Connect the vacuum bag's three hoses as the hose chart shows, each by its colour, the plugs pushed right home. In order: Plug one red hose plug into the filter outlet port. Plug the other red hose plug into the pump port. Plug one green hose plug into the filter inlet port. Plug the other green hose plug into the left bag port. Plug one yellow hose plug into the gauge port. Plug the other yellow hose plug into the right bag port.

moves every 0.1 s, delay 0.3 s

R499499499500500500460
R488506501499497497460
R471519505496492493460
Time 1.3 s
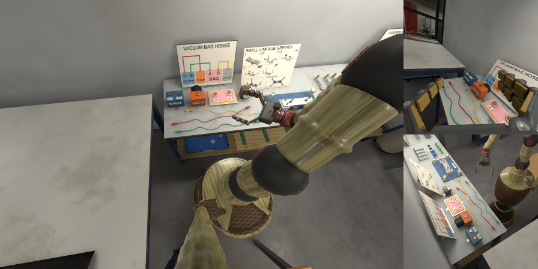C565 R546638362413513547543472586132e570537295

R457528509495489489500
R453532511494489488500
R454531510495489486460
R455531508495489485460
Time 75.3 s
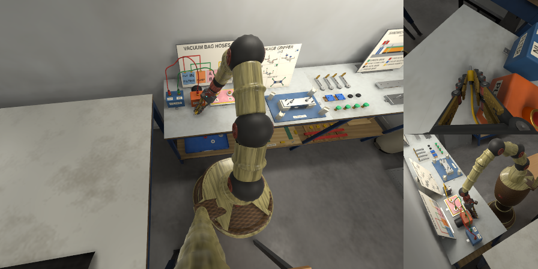C565 R494711402450584479437482576016e534570352

R506461501507490492500
R508470500508487490500
R512476502509485489500
R515480504509485488500
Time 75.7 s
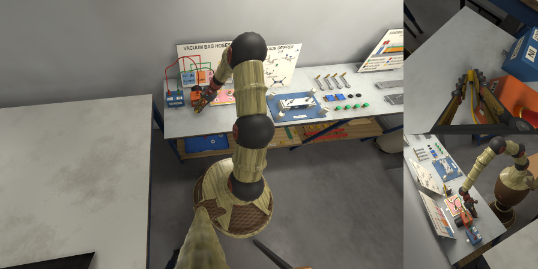C565 R495704402454587479433482572016e533562346

R519482504510485489500
R523484504511485489500
R526487503511486489500
R528489503512487489500
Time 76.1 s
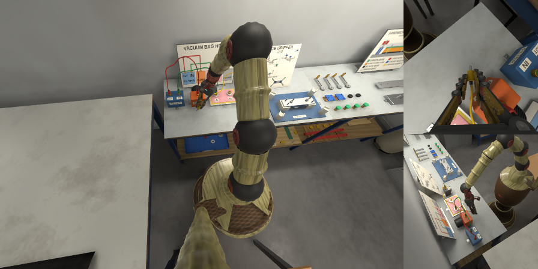C565 R500695404472594483418485555016e531555339

R530492504513487490500
R533492504514488490500
R536493505515489490500
R538492505516491491500
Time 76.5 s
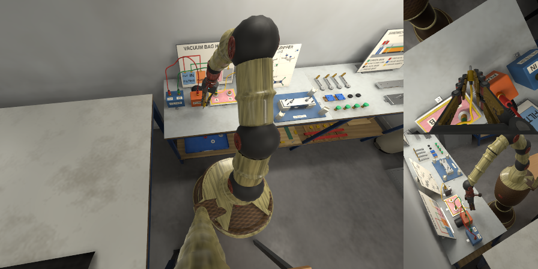C565 R510690405487599495407490536016e531548331

R540493504517492492500e509487484
R541492504518493492500
R541493504519493493500
R541494504519494495500
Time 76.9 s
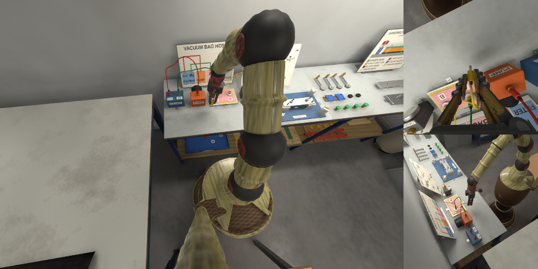C565 R524688408499599515402496521016e535543323

R538494504517494497500
R534494505516493498500
R531496508515492499500
R531497512516491500500
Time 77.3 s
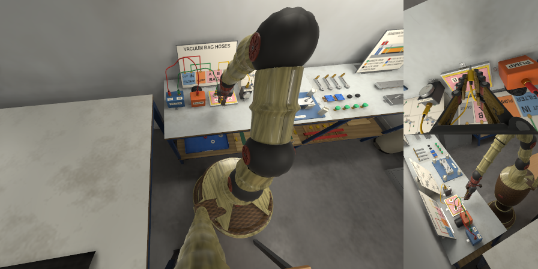C565 R540687410504592539401500511016e540541316

R528499518517490501500
R523501523518489501500
R517503526518489502500
R511504527517489503500
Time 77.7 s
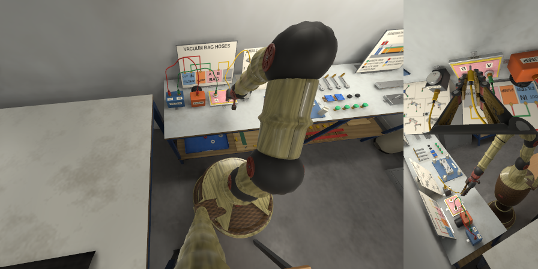C565 R552686414499581558400500499016e547545313

R506505526517489503500
R502506526517488503500
R500506527514490503500
R498506529508494502500
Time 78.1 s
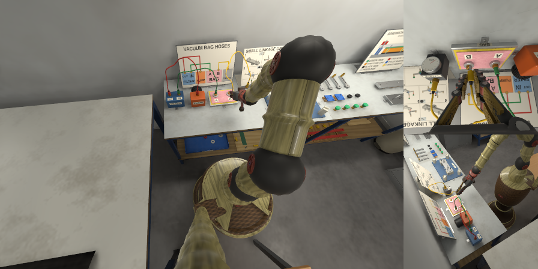C565 R558688425486566574401499483016e555554321

R497504524504498501500
R497501512
hold
R500497498
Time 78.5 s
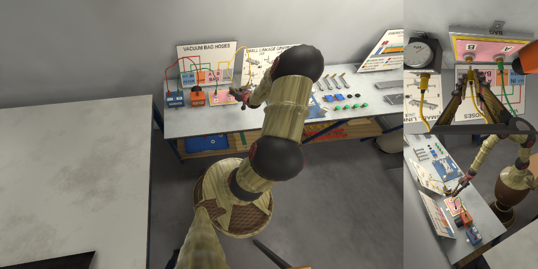C565 R558691436475553581404499471016e559564330

hold
hold
hold
hold
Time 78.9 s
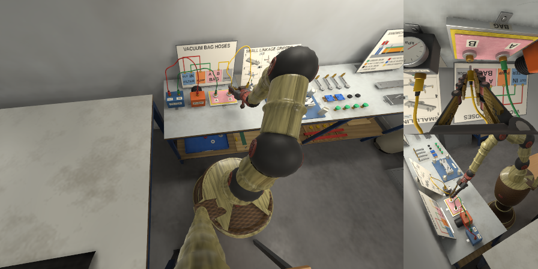C565 R557691438475552582404500471016e560564330

hold
hold
hold
hold
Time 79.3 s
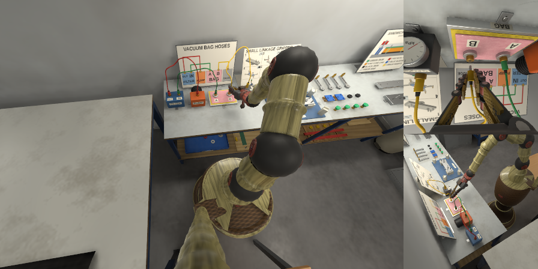C565 R557692438475552582404500471016e559564330

hold
hold
R500501499501500500500
R500504500
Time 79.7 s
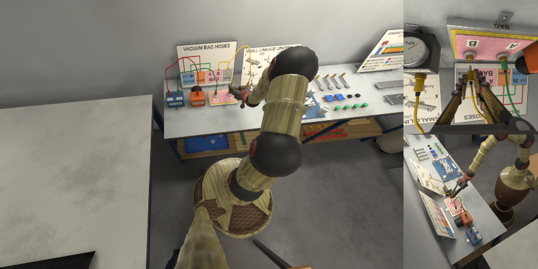C565 R557691438475552582404500471016e559564330

R499506500501500499500
R499505499
R499504498
R499504498
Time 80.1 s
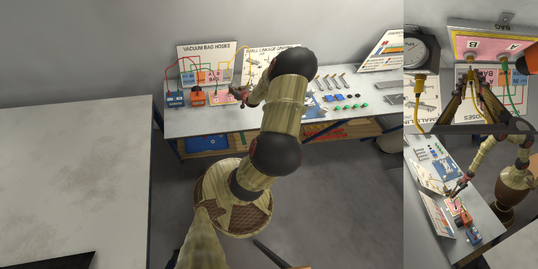C565 R558693438475552582404500471016e560566332

R499505499
R499507498
R499507498499500500500
R499509498
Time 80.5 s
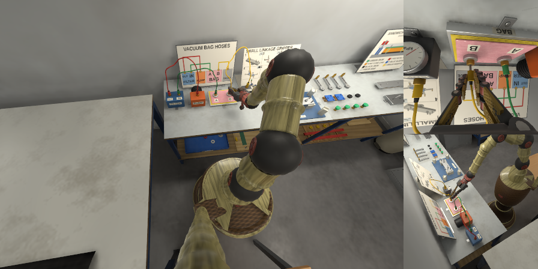C565 R557696438476552582404501471016e560568333

R499511497497500500500
R499510496
R498512495496500500500
R498513495
